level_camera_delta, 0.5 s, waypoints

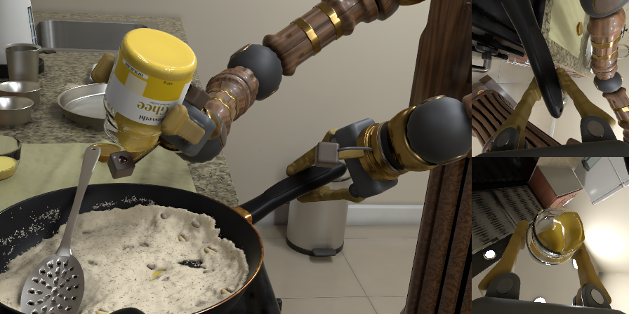R -79 174 601, -23 -47 -85, 81 39 -44, 73. L 112 328 781, -59 57 57, -42 -82 38, 18. Camera 415, 2 36 93, 100 -7 0

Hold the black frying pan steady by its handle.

R500499500501501502490 L500501500499500499482
